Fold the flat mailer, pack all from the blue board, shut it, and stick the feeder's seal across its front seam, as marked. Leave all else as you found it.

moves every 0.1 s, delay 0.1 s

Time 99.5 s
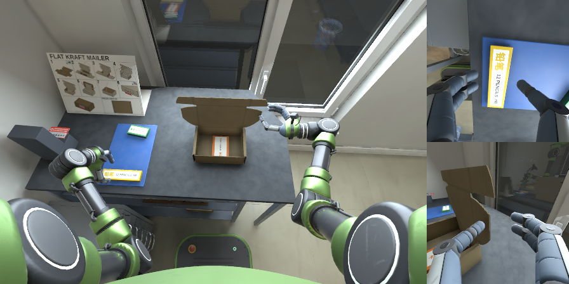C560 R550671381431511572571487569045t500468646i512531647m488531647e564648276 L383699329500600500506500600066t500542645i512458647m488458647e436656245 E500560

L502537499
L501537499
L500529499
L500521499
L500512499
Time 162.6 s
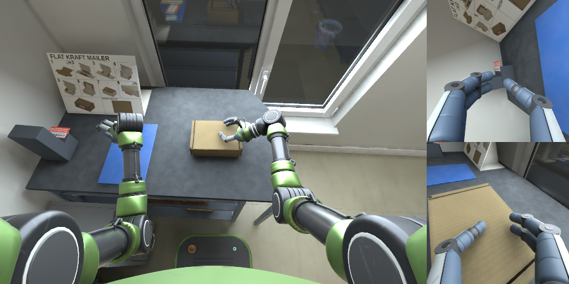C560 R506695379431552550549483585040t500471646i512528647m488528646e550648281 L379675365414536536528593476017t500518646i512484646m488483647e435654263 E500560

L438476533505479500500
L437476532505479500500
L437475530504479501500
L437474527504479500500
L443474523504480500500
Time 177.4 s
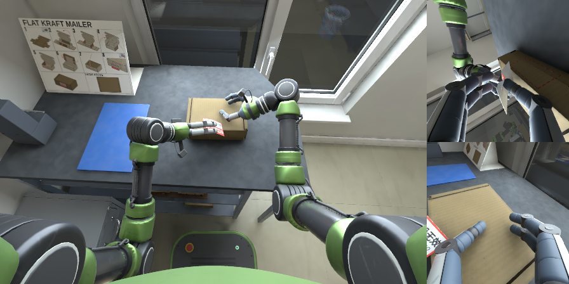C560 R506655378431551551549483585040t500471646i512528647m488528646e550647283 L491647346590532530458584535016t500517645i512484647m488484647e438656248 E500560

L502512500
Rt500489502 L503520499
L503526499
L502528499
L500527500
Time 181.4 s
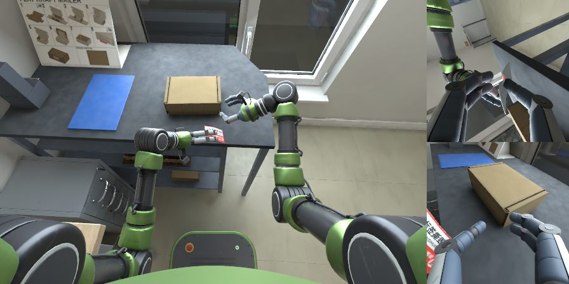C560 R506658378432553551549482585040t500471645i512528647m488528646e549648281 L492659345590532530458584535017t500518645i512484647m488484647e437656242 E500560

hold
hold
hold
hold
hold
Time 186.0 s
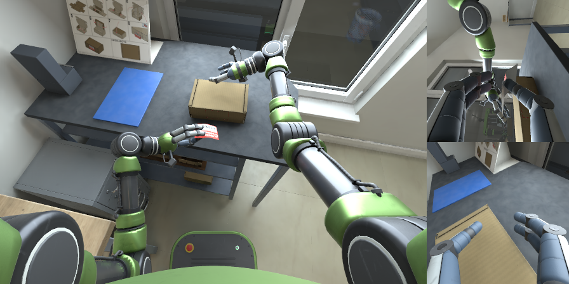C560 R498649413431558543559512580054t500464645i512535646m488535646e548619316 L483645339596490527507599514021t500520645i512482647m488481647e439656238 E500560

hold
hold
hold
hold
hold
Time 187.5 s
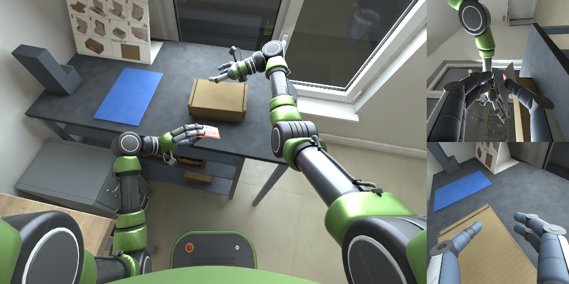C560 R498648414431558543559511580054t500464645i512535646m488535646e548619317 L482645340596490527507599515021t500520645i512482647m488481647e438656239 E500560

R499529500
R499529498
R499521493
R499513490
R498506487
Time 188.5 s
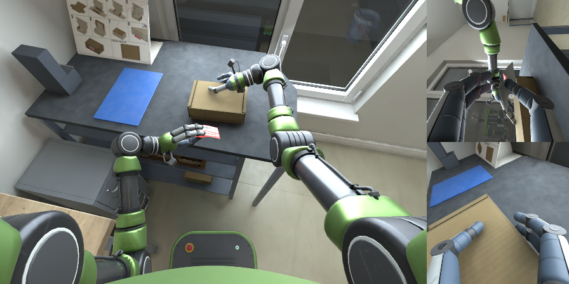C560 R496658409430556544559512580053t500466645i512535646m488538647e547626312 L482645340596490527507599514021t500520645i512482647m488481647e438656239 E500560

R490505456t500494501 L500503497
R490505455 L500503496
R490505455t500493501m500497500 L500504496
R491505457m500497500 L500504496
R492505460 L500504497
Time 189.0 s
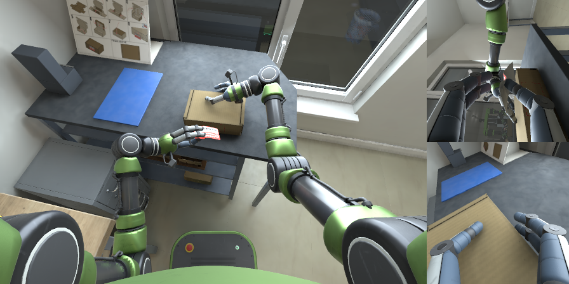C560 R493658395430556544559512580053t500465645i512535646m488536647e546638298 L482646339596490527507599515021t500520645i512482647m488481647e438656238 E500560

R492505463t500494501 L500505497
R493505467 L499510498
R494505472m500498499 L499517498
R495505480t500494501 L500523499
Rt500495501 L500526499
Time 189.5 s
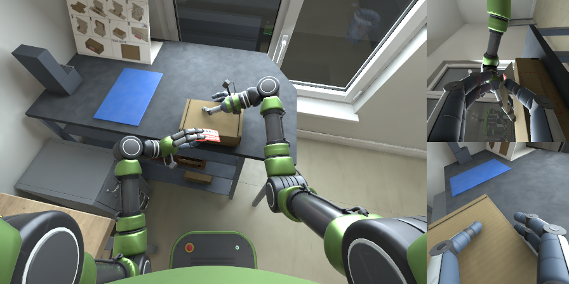C560 R491658382430556544559512580055t500463645i512535646m488535647e545645287 L482649339596490527507599515021t500520645i512482647m488481647e438656237 E500560

R498505493 L500526499
Rt500497501m500498500 L500524499
L500517499
hold
Rt500497500
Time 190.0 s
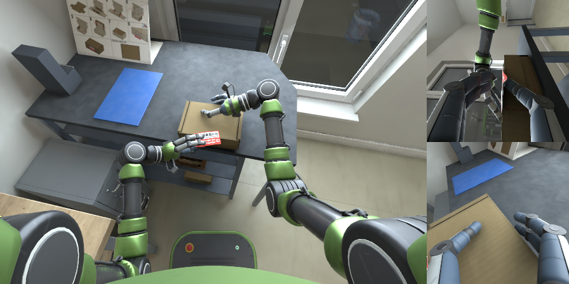C560 R490658380430556544559512580056t500462646i512535646m488536646e545646285 L482659339596489527507599515021t500520646i512482647m488481647e439655235 E500560

Rt500498500
L499500499
Rt500499500
hold
hold
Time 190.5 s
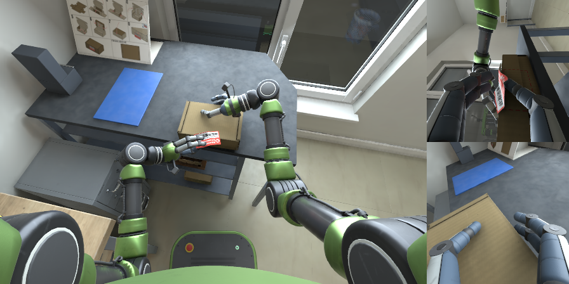C560 R490658380430556543559513580056t500462646i512535646m488535646e545646285 L482660339596489527507599515020t500519645i512482647m488481647e439655235 E500560

Rt500499500 Lt500501500
Rt500500501
Rt500501500 L499500499
L499504498502503501500
Rm500498500 L498507497504505501500
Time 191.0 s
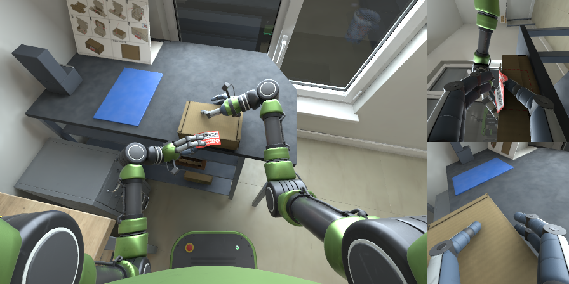C560 R490658380430556543559513580056t500462646i512535646m488536646e545646285 L482660339596490527507599515021t500520646i512482647m488481647e439655235 E500560

L497511496
Rt500501500 L496513496
L497509498
Rt500501500
Rt500502500
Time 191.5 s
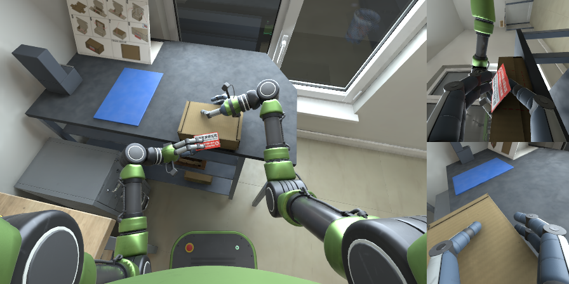C560 R490658380429556543559513580056t500462645i512535646m488536647e545646285 L482663338597489523507598518021t500520646i512482647m488481647e439656237 E500560

hold
hold
hold
L500501500500500501500t500499500i500502500m500502500
Rt500502500 L500504500501500506500t500498499i500503499m500503499
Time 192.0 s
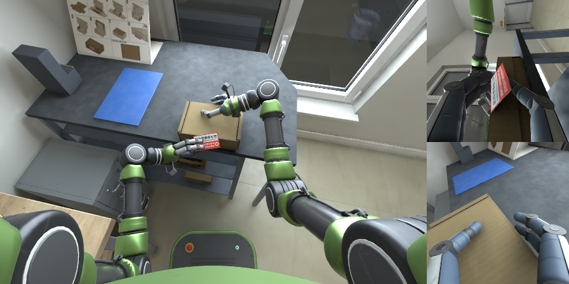C560 R490658380429556543559513580056t500463645i512535646m488536647e545646285 L481664338597489523507598518021t500520646i512482647m488481647e439656237 E500560

L501508501502500511500t500492497i500507498m500507498
Rt500503500 L502510502503500516500t500486495i500511496m500511496
Rm500497500 L503511503504500517500t500486494i500511496m500511496
L503509504503500514500t500504503i500496502m500496502
L502507504t500511505i500492503
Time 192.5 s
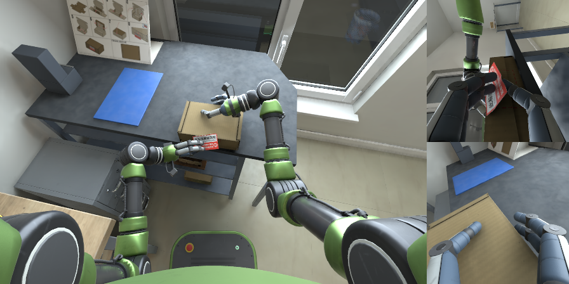C560 R490658380429556543559513580056t500463645i512535646m488536647e545646285 L482667338597502523493598520000t500508641i512492644m488491644e438656237 E500560

L501504503t500513506i500491503m500491503
Lt500509503i500496501m500497501
hold
Rt500504500
Lt500500499
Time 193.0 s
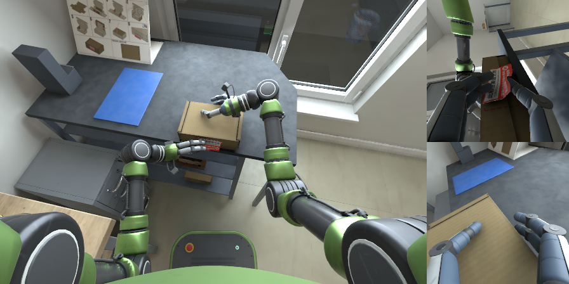C560 R490658380429556543559513580056t500463645i512535646m488536647e545646285 L482669340597509523486597522020t500521647i512484647m488484647e438656238 E500560

Lt500498499
Rm500496500 Lt500497499
Rt500504501
Lt500497500
Lt500497499
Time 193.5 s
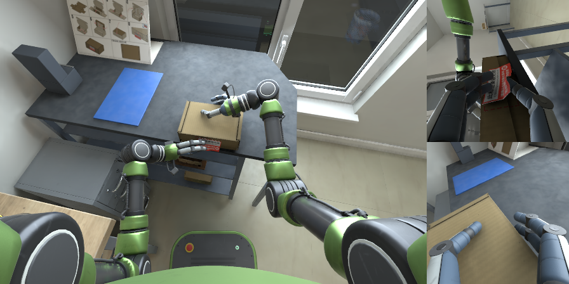C560 R490658380429556543559513580055t500463646i512535646m488536647e545646285 L482669340597509523486597522019t500520646i512484647m488484647e438656238 E500560

Rt500504500
Lt500498499
hold
Rt500504499
hold
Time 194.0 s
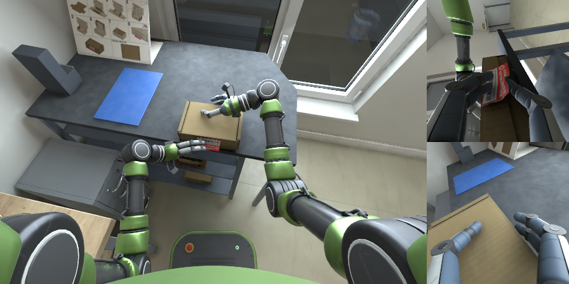C560 R490658380429556543559513580055t500463646i512535646m488536647e545646285 L482669340597509523486597522016t500517645i512484647m488484647e438656238 E500560

Rm500495499 L500500500500500497500
L500500500501501493500
L499501500501501489500
L498501500502502487500
L498501500502501488500t500501500
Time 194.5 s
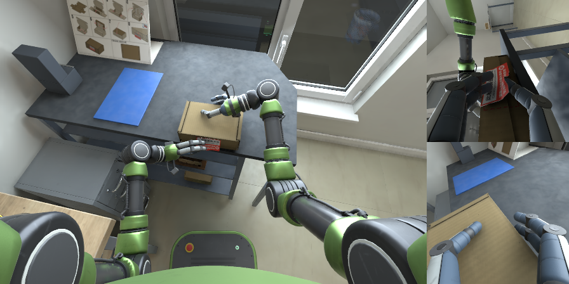C560 R490658380429556543559513580055t500463645i512535646m488536647e545646285 L482669340597504522491597522015t500516645i512484647m488484647e438656238 E500560

hold
hold
L500500499
hold
hold
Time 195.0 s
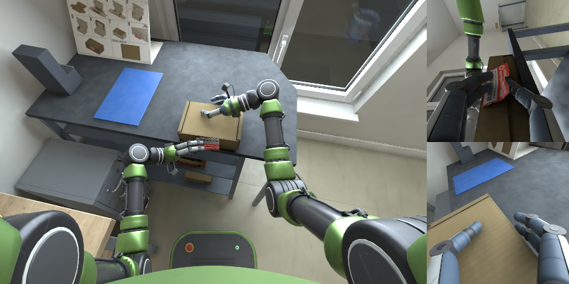C560 R490658380429556543559513580055t500463645i512535646m488536647e545646285 L482669340597493521502597524016t500517645i512484647m488484647e438656238 E500560

hold
L501501500497500502500
Rt500505499 L501503500495500503500t500500501
Rm500495499 L501502502495500503500
L501501504
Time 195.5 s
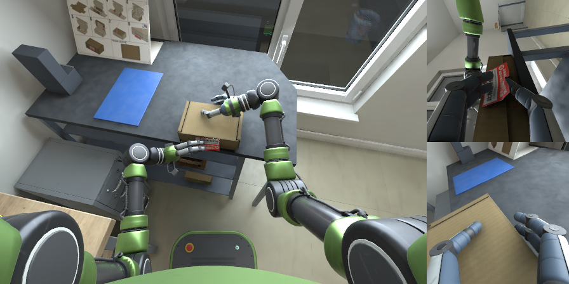C560 R490658380429556543559513580055t500463645i512535646m488536647e545646285 L482669340598495522501598522016t500517645i512484647m488484647e438656238 E500560

Rt500505500 L501500505
L501500505
hold
L501500501499499500500t500503499i500497500m500497500
L501500498493494502500t500504499i500496500m500496500
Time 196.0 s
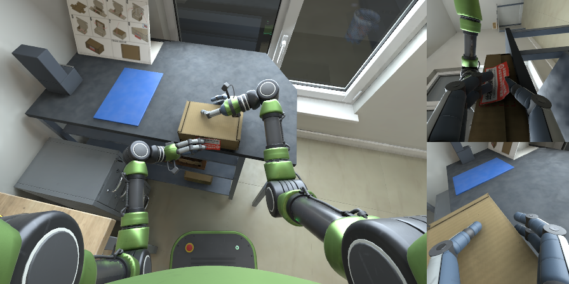C560 R490658380429556543559513580055t500463645i512535646m488536646e545646285 L482670341598497521499598519016t500517646i512484647m488484647e438656240 E500560

L501501496486487503500i500497500m500497500
L501501495481484504500t500507500i500495500m500495500
L501501494480484504500t500506500
Rt500506500 L501501495481487504500t500510500i500493500m500492500
L501501495483489504500t500507500i500496500m500494500
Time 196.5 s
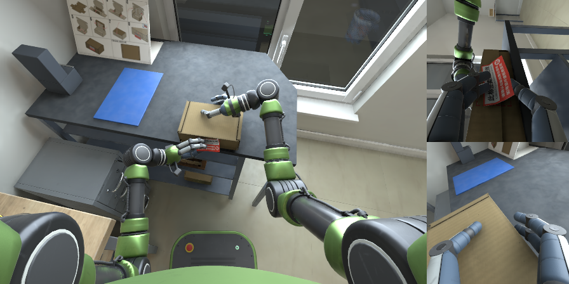C560 R490658380429556543559513580055t500463645i512535646m488536646e545646285 L482671341594505535494600502028t500524645i512479647m488479647e438655235 E500560

L500501495485491504500t500510499i500493500m500489499
L501502495486492503500m500494500
L500502495488492503500t500510499i500492500m500493500
Rm500494500 L500502496491492503500t500508500i500493500m500495501
L501502496493492503500t500508500i500493500m500494500
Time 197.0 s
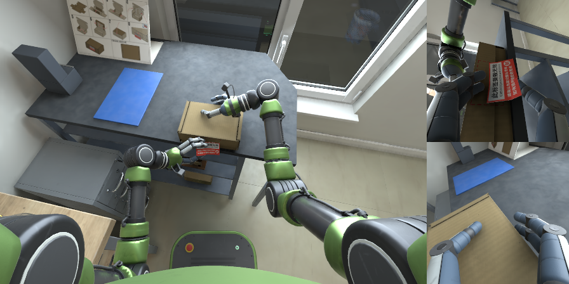C560 R490658380429556543559513580055t500463645i512535646m488536646e545646285 L482672339588517544490598481050t500537645i512470647m488469647e438655232 E500560

L501502496495493503500m500496500
L501501497497494502500
Rm500494499 Lt500500501m500498500
Lt500498501
Lt500497501
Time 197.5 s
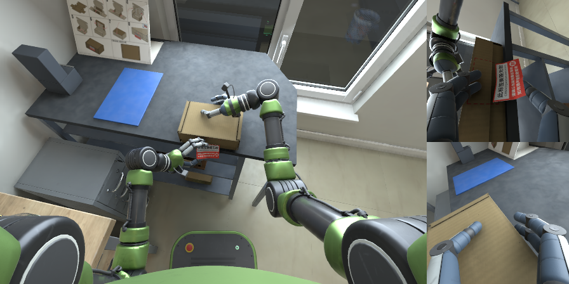C560 R490658380429556543559513580055t500463646i512535646m488536647e545646286 L482672338583524551489596473064t500544645i512464647m488464647e437655229 E500560

L500500500t500496500
Lt500496500
Rm500494499 Lt500496500
hold
Lt500498500
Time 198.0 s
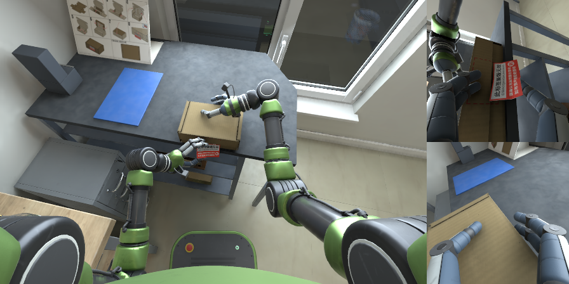C560 R490658380429556543559513580055t500463646i512535646m488536647e545646285 L482673338583524551489596473059t500539645i512464647m488463647e437655229 E500560

Lm500501500
Lt500499500
L500500500
hold
hold
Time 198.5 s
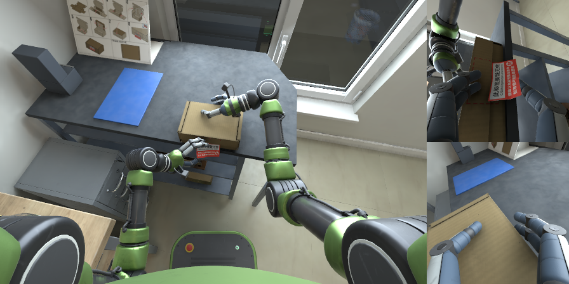C560 R490658380429556543559513580055t500463646i512535646m488536647e545646286 L482673338583524551489596473057t500537645i512464647m488463647e437655229 E500560

L499500492506508499500t500499500i500501500m500501500
L498499484513515498500t500492499i500506499m500506499
L496494475524521499500t500483496i500513498m500513498
L496488472534524500500t500480495i500515497m500515497
L495480474540524500500t500479493i500517496m500517496
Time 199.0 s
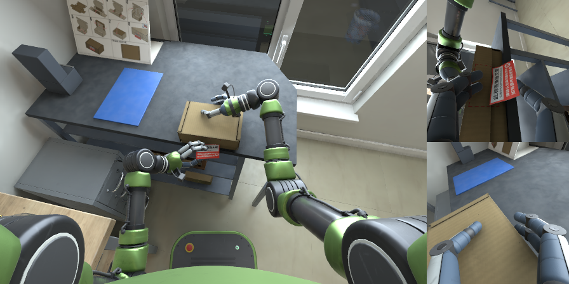C560 R490658380429556543559513580055t500463646i512535646m488536647e545646285 L482672335588518543488598485044t500530644i512469646m488469646e438654228 E500560

L496473480542522500500t500487495
L496467490541519499500t500493497
Rm500493499 L498465499539516499500t500496499i500504499m500504499
L500466509532511499500t500494500i500509499m500509499
L501471515525507500500t500497502i500505501m500505501
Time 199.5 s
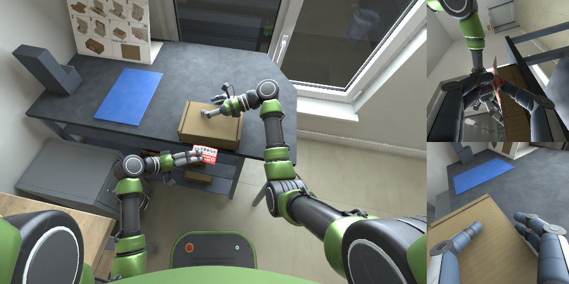C560 R490658380429556543559513580055t500463646i512535646m488536647e545646286 L481662328598500521492592539008t500510638i512485642m488485642e441654224 E500560

L502485519t500501503i500502501m500502501
L503500520506500500500t500500502i500502501m500502501
L503515517497498498500
L502524513490497498500t500500501i500501501m500501501
L501529510483497497500t500501502
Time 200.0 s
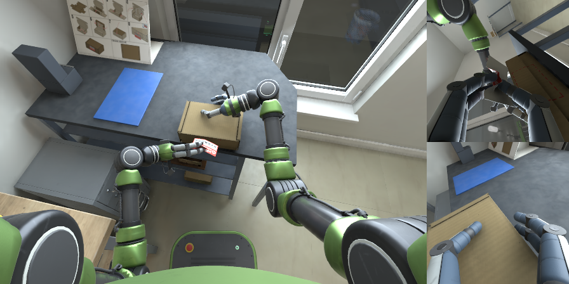C560 R490658380429556543559513580055t500463646i512535646m488536647e545646286 L482657334599496515495582557000t500507640i512491643m488490643e440655231 E500560

L501529509479497496500t500503503i500498502m500498502
L501527509476498496500t500503503i500497502
L501523509475498495500t500503502m500498502
L500517509477499496500i500499501m500499501
Rt500506499 L500512508481500496500t500503500i500498500m500498500
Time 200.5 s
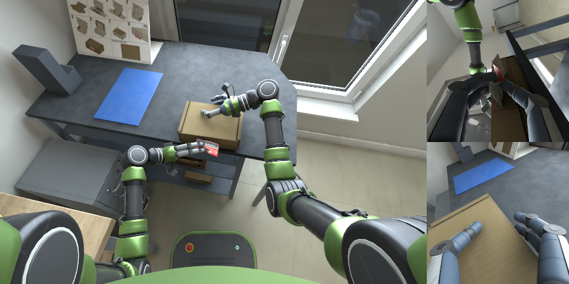C560 R490658380429556543559513580055t500463646i512535646m488536647e545646285 L482667338598495519498594534005t500511644i512489645m488489645e439655236 E500560

L500507506487500498500
Lt500505501i500496501m500496501
Lt500505502
Rt500507500 Lt500505502
Lm500499500
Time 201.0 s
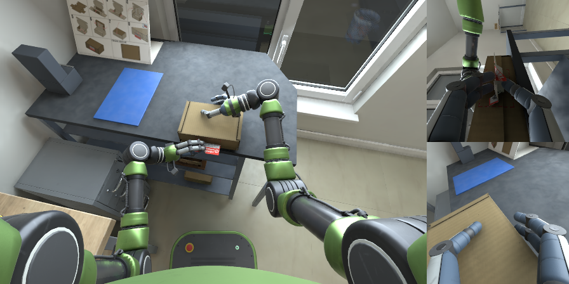C560 R490658380429556543559513580055t500463645i512535646m488536647e545646285 L482670340598495521501599517014t500516645i512485646m488485646e438656240 E500560

hold
hold
L500499493503500500500
L499498485506500501500
L498497476512500502500t500499500
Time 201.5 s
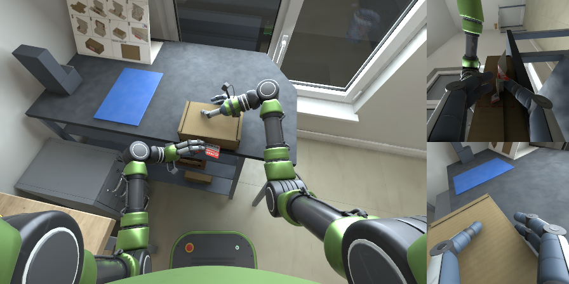C560 R490658380429556543559513580055t500463646i512535646m488536647e545646285 L482670340598496521501599517017t500519646i512484647m488484647e438656240 E500560

L497494470516501504500t500499499
L496486469520503504500
L496478470522504504500
L497468477522505503500t500499500
L498461484520505503500
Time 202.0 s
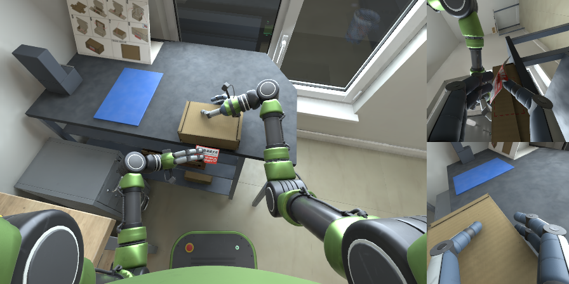C560 R490658380429556543559513580055t500463646i512535646m488536647e545646286 L481667330598496518497593537016t500518645i512484647m488484647e440655229 E500560

L499458492517505502500
L500460498513504502500
L501471500509503501500
L501483501
hold
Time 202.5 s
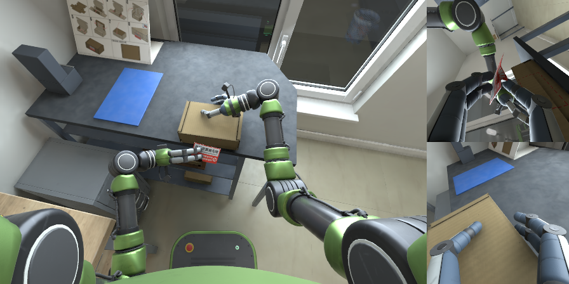C560 R490658380429556543559513580055t500463646i512535646m488536647e545646286 L480652326599496511497583556016t500517645i512484647m488484647e441654227 E500560

hold
hold
Rt500507499
hold
hold
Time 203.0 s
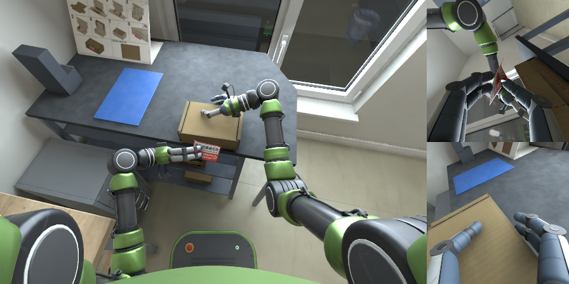C560 R490658380429556543559513580055t500463646i512535646m488536647e545646286 L480651327599496510498582558016t500517645i512484647m488484647e441654227 E500560

L499507507497494489500
L499515515494489480500
L500522522492488480500t500501500
L501525526492492487500
L502524527492496495500
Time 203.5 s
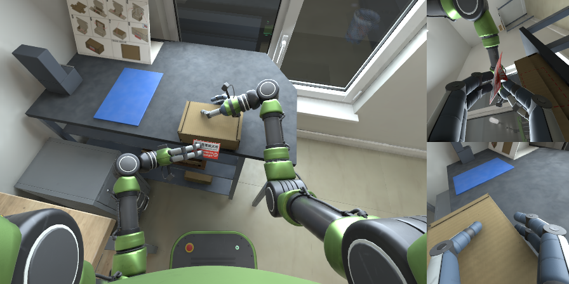C560 R490658380429556543559513580055t500463645i512535646m488536647e545646286 L480654330597482518505584554016t500517645i512484647m488484647e441654226 E500560

L503523526490498499500
Rm500492499 L503520521487499501500
L503517516483500501500
L502516510483500501500t500499500
L501515506484500501500
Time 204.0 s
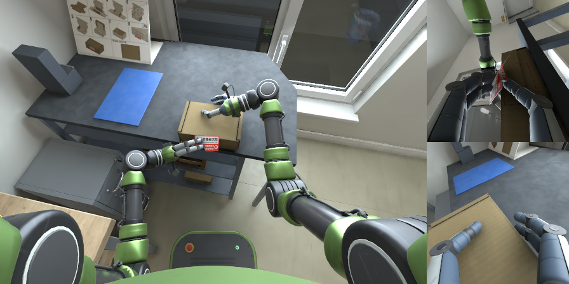C560 R490658380429556543559513580055t500463645i512535646m488536647e545646285 L481662340595481524507591541016t500518645i512484647m488484647e439655233 E500560

L500514503487500501500
L500513501490500501500
L500509500493500501500
hold
hold
